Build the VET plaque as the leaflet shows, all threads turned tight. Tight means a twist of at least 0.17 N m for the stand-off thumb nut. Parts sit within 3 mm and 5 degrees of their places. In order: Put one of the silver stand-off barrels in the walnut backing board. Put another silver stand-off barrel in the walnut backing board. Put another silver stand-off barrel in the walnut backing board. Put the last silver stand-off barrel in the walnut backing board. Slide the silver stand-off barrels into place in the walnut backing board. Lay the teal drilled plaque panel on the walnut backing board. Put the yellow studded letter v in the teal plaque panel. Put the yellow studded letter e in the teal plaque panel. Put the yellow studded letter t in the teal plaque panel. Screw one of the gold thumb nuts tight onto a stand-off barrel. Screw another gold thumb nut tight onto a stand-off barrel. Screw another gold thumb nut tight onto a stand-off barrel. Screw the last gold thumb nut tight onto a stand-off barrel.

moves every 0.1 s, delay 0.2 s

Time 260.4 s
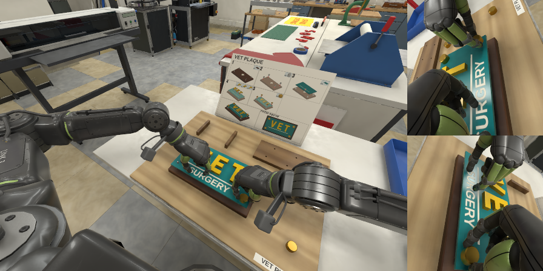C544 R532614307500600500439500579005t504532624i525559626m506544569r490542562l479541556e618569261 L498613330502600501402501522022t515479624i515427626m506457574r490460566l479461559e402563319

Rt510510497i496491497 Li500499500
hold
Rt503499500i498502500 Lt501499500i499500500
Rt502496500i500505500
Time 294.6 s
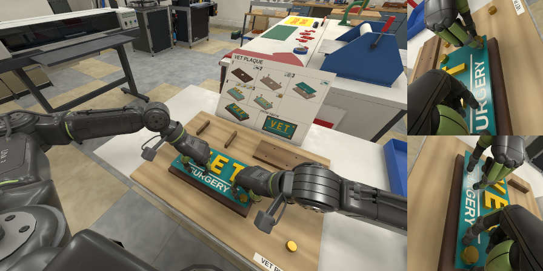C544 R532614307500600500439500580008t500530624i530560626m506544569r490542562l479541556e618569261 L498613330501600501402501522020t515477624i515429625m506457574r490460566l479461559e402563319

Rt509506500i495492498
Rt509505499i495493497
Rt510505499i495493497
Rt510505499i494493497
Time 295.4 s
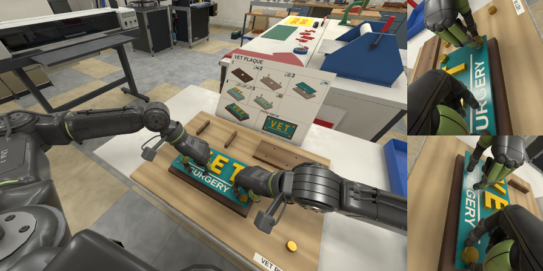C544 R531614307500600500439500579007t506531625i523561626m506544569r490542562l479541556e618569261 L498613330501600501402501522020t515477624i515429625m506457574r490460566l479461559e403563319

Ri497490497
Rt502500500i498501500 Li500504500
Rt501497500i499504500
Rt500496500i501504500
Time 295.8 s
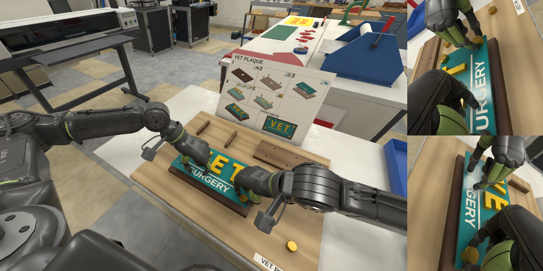C544 R531614307499600500439500579010t514528624i516562626m506544569r490542562l479541556e618570261 L498613330501600501402501522020t515477624i515429625m506457574r490460566l479461559e403563319

Rt495498499i505502499 Lt500501500
Rt489501500i510498500
Rt486506500i513495500
Rt489507500i511493500
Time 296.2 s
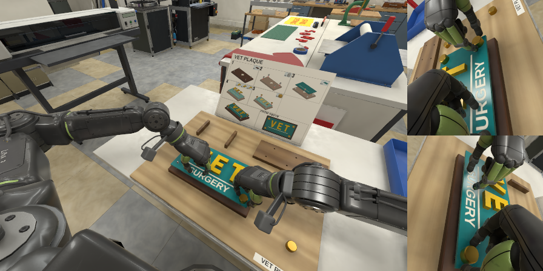C544 R532614307500600500439500580016t514525624i517566625m506544569r490542562l479541556e618569261 L498613330501600501402501522020t515478624i515430626m507457574r490460566l479461559e402563319

Rt496508499i504492499 Li501503500
Rt504509499i497491498
Rt508510499i494490498 Lt500500501
Rt509506500i494492498
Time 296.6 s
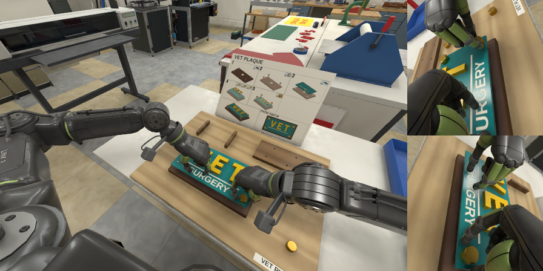C544 R532614307500600500439500580006t500531624i531559625m506544569r490542562l479541556e618569261 L498613330502600501402501522020t515478624i515430625m507457574r490460566l479461559e402563319

Lt500499501
R500500501
Rt508506499i496493497
hold
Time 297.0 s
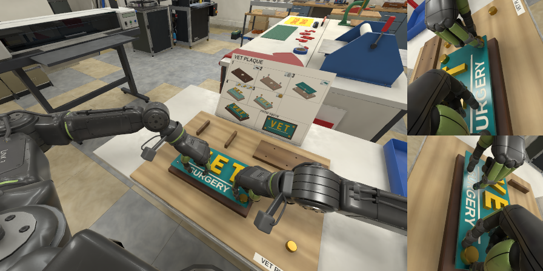C544 R531614307500600500439500579003t503533624i527558626m506544569r490542562l479541556e618569261 L498613330501600501402501522019t515477625i515429626m507457574r490460566l479461559e402563319

Rt508507499i496493497
Rt508507499
Ri496492497
Lt500501500
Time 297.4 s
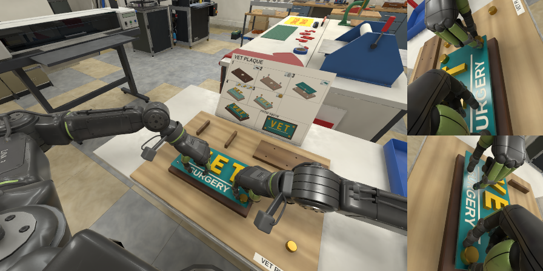C544 R531614307500600500439500579005t504532624i526559626m506544569r490542562l479541556e618570261 L498613330501600501402501522019t515477625i515429626m507457574r490460566l479461559e402563319

Rt501500500i499500500
Rt499498499i502502499
Rt498497499i503503499 Li501503499
Rt498498499
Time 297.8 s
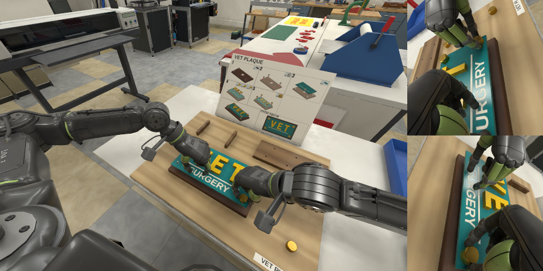C544 R531614307500600500439500579007t505531625i524560626m506544569r490542562l479541556e618570261 L498613330501600501402501522019t515477624i515429626m507457574r490460566l479461559e402563319

Rt496500500i503500500
Rt495503500i504497500
Rt496504500i504496500
Rt499505500i501496500
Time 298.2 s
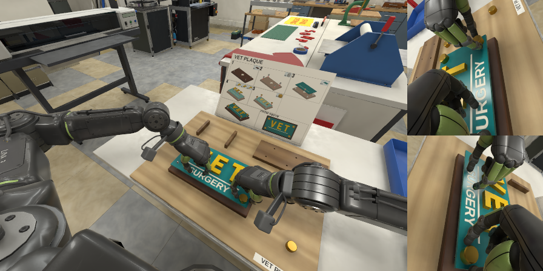C544 R532614307500600500439500580011t502528624i527563625m506544569r490542562l479541556e618569261 L498613330501600501402501522020t515477624i515429625m506457574r490460566l479461559e402563319

Rt503506500i497494499
Rt507509500i494491498
Rt508509499i494490497 Li500504500
Rt509505500i496492498
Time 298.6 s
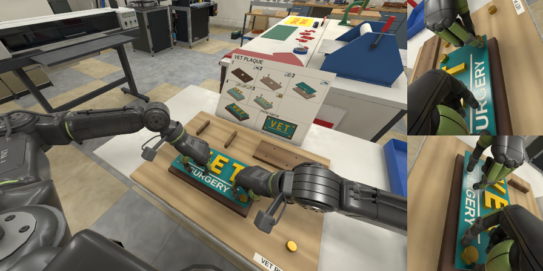C544 R532614307500600500439500580003t500534624i530558625m506544569r490542562l479541556e618569261 L498613330501600501402501522020t515477624i515429625m506457574r490460566l479461559e402563319

hold
Ri496493498 Li501504500
hold
hold
hold
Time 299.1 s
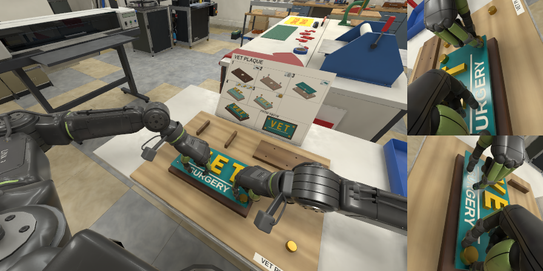C544 R532614307500600500439500580002t503534624i528557626m506544569r490542562l479541556e618569261 L498613330501600501402501522020t515477624i515429625m506457574r490460566l479461559e402563319

hold
Lt500500501i501505500
hold
Rt504507499i498493497
Rt499501500i501498499
Rt496498500i504502500
Rt498496500i502503500 Lt499500500i500505500
Rt503494500i497506500
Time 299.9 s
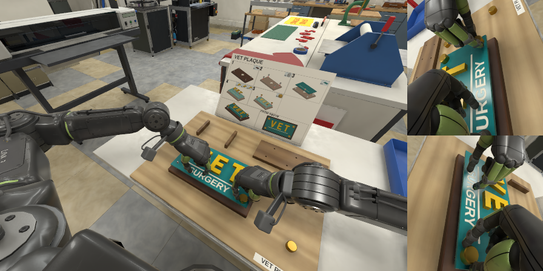C544 R532614307500600500439500579003t502534624i528558626m506544569r490542562l479541556e618569261 L498613330501600501402501522019t515477625i515429626m506457574r490460566l479461559e402563319

Rt510493500i491507500
Rt513494500i487506500 Li501504500
Rt499501500i501499500
Rt501501500i499501500m500499503r500499501l500500501 Lt500499500
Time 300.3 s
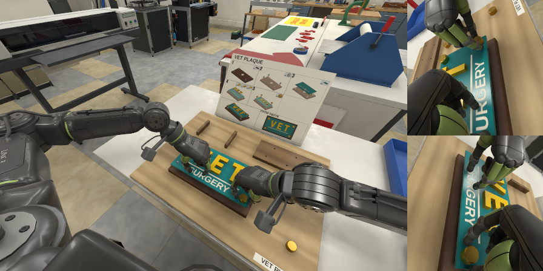C544 R532614307500600500439500580011t504528624i525564626m506544569r490542562l479541556e618569261 L498613330501600501402501522019t515478625i515430626m507457574r490460566l479461559e402563319

Rt505500500i496502500m500499505r500498504l500498503
hold
Rm500500503r500500502l500499503 Li501503499
Rt502506500i498495500r500500501 Lt500499500
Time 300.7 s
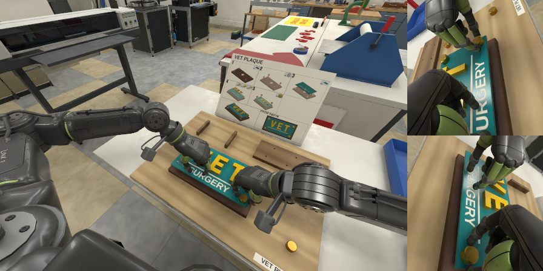C544 R532614307500600500439500580013t510527625i520566626m506544572r490541563l479540557e618569261 L498613330502600501402502522019t515478624i515430626m507457574r490460566l479461559e402563319

R501500501
Rt501503500i500493500
Rt500503499i500497499
Rt501517495i503483494m500500498r500500499l501500499
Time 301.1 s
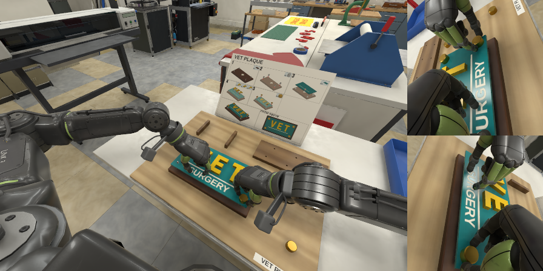C544 R532614307500600500439500579011t515528625i515565626m506543574r490540566l478539560e618569261 L498613330501600501402501522020t515477624i515429625m506457574r490460566l479461559e402563319

R500501501t503533487i506469486m500500497r500500497l501500497
Rt505543478i508459477m500500497
Rm500500497r500500497l501500497
Rt505543478m500500497r500500497l501500497
Rm500500497r500500497
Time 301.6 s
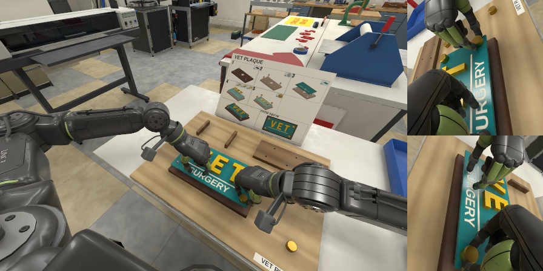C544 R532614307500600500439500580008t515529625i515562625m506544572r490540564l479539557e618570261 L498613330501600501402501522020t515477624i515429625m506457574r490460566l479461559e402563319

Rm500500497r500500497l500500498
Rm500500497r500500497l500500498
hold
Rm500500497r500501498l500501498
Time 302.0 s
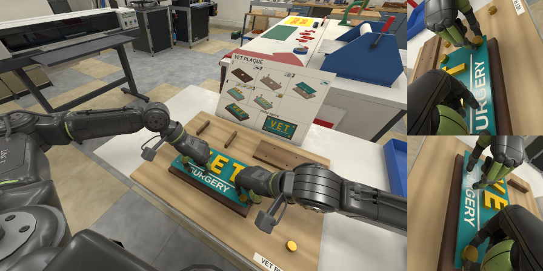C544 R532614307499600500439499580008t515530624i516562625m506544568r490540560l479539554e619570261 L498613330501600501402501522020t515477624i515429625m506457574r490460566l479461559e402563319

Li501505500
hold
Rm500501498r499501499l500501499
hold
Li501504500
Rr500502499l500501499
hold
R500500501500506500500
R500500501500517500500
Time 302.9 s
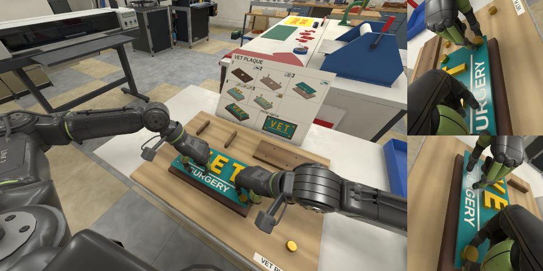C544 R532614307499600500439499580008t515530624i516562625m507545563r490541557l478541551e619570261 L498613330501600501402501522020t515477624i515429625m506457574r490460566l479461559e402563319

R500500501499526500500
R500500502499530500500 Lt500498501
R500500502500525499500t511541478
R501499502500513499500
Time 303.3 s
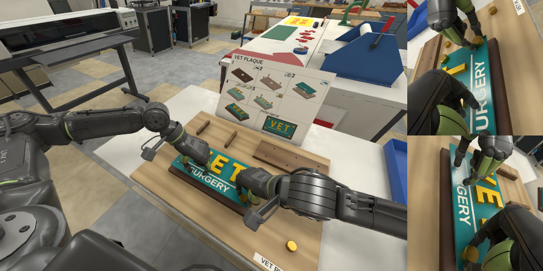C544 R532614307499600500459499591008t510531624i517562625m507545563r490543556l478542550e616573263 L498613330502600501402501522020t515477624i515429625m506457574r490460566l479461559e402563319

Rt517541479
hold
Lt500501500
R501499501500506500500
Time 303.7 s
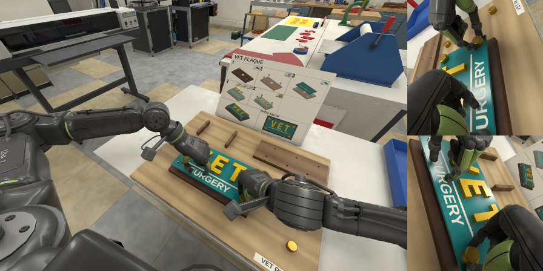C544 R532614307499600500480499598007t507531623i517561625m507545563r490543556l478542550e612575267 L498613330501600501402501522019t515476625i515429626m506457574r490460566l479461559e403563319

R501500501500519500500t517542478i507462478
R500499501500522500500e482504516
R500499501500513499500
hold
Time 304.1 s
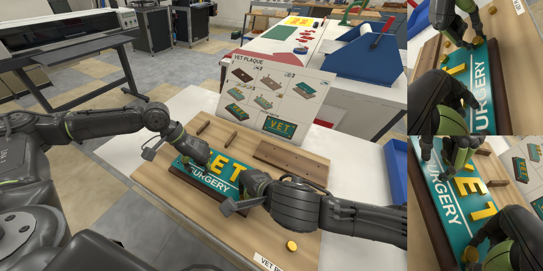C544 R532614307499600500493500600007t509531624i517561625m507545563r490543556l478542550e609577269 L498613330501600501402501522019t515477625i515429626m506457574r490460566l479461559e403563319

R500499501500501500500
Rt515543477i508463479 Li500504499
hold
R499500501501506500500
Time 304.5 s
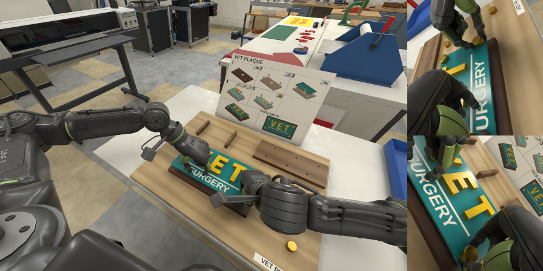C544 R532614307500600500505500600008t512530624i516561625m507545563r490543556l478542550e607577272 L498613330501600501402501522019t515477624i515430626m506457574r490460566l479461559e403563319

R498500501500518500500e483500514
R497500501500522500500e480494519
R497499501500513500500 Lt501500500i501503500
R498499501500504500500
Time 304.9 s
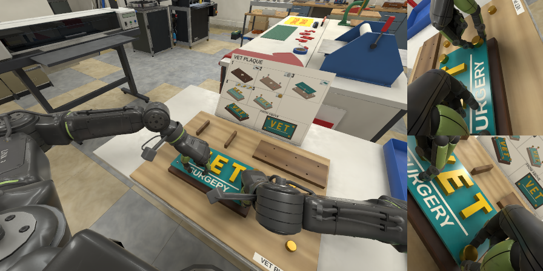C544 R532614308500600500517500599008t516530625i515561625m507545563r490543556l478542550e603577274 L498613330500600501402500522019t515477624i515430625m507457574r490460566l479461559e402563319

Rt508543478i508463480
hold
R497500501500506500500e494494507
R496500501500519501500e483487516 Li500502501
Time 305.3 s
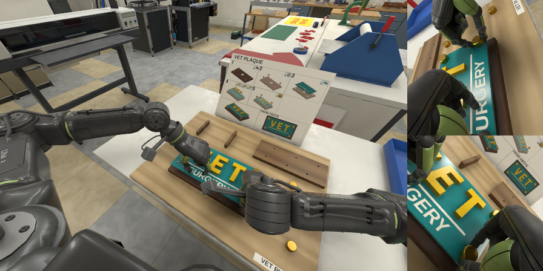C544 R532614307500600500528500596009t517530625i515561625m507545563r490543556l478542550e601576277 L498613330501600501402501522020t515478624i515430625m506457574r490460566l479461559e402563319

R496500502499523501500e480484518 Lt500499501
R497499502499513500500
Li501501500
Lt501499500i501501500
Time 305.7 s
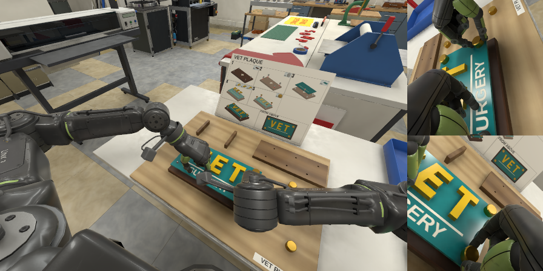C544 R531614308499600501548500588009t515530625i515561625m507545563r490543556l478542550e596571282 L498613330501600501402501522020t515478624i515431625m507457574r490460566l479461559e402563319

Lt501499500i501500500
R497499502499505501500e495497504
R497500502499514501500e487483511
R497499502499517500500e485475514
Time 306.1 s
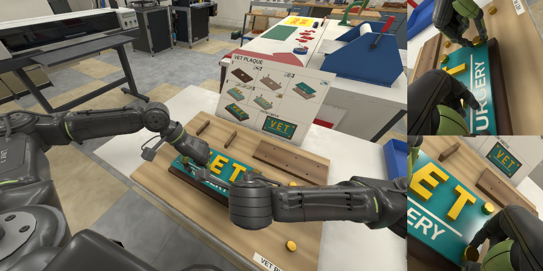C544 R532614308500600501552499586009t514530624i516561625m507545563r490543556l478542550e595571283 L498613330501600501402501522019t515478624i515430625m506457574r490460566l479461559e402563319

R497499502499510500500t513543477
hold
hold
Li500499500
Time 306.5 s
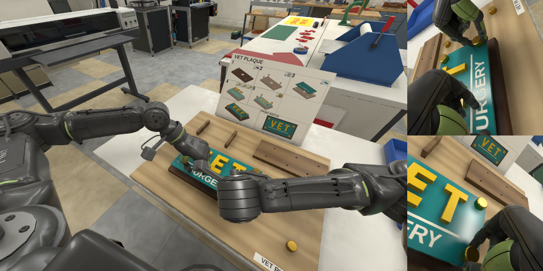C544 R532614308501600501565499576008t513530624i515562625m507545563r490543556l478542550e591564286 L498613330501600501402501522019t515477624i515430625m506457574r490460566l479461559e402563319

R497499502499505501500e496494503 Li500499500
R496500502499515501500e487481509 Lt500499500
R496499502499518501500e485481509
R497499501499511501500e490489505
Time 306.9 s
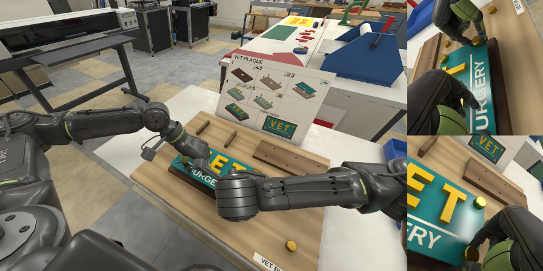C544 R531614308500600501570499572008t516530624i515561625m507545563r490543556l478542550e590563287 L498613330501600501402501522019t515477624i515430625m506457574r490460566l479461559e402563319

Li500500501
Rt502535481i509461478
R498499496t493510495i507469480 Li499500501
Ri506472482 L497513499
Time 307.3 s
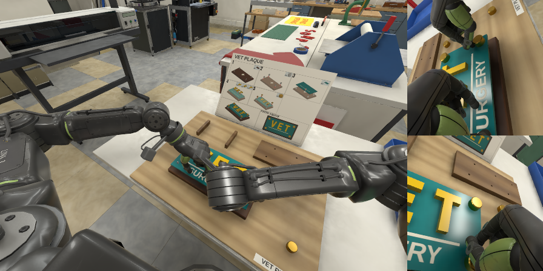C544 R531614309500600502579499561000t528559612i517551622m507545563r490543556l478542550e586558289 L498613329501600500403501522019t516477624i516430625m506457574r490460566l479461559e403563318

R499497494t494507497i506475485l500500501 Lt499499501
R500489494t492495503i502489494m500499503r500499502e499485501 Li498499501
R501485494498497500500t490476509i498511502m500499507r500498506l500499504e501473500 Le500505499
R502485495499492500500t489466510i497521503r500498509l501497508e503470498 L498512499
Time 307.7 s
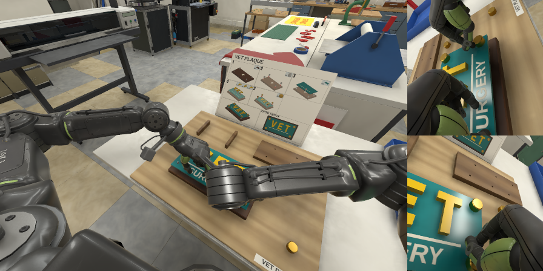C544 R531613309500600501579499561000t528558614i518549622m507545563r490543556l478542551e586557289 L498613329502600500403502522019t516476624i516429626m506457574r490460566l479461559e403563318

R502491497500487500500t487468509i497522504m500500506e506471496 Li499500500
R502497499500484500500t491479504i498514502m500500505r500500504e508477494 Lt501501500
R502499500499483500500t496493501m500499503r500500502l500500502 L499513500
R502500499499483500500i499501500m500500502 L499514500t501501500
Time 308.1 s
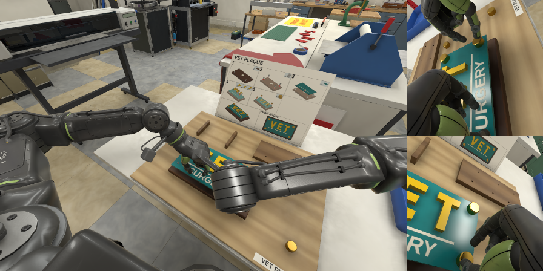C544 R531609308500600501570499572015t518527624i516569625m507544571r490540565l479539558e588546289 L498613329501600501403501522018t514476625i514429626m507457574r490460566l479461559e403564319

R501499500500482500500 Li500499500
R501499500500482500500e516492491 L498513500
R502499500500483501500
R502500500500483501500 Lt501501501
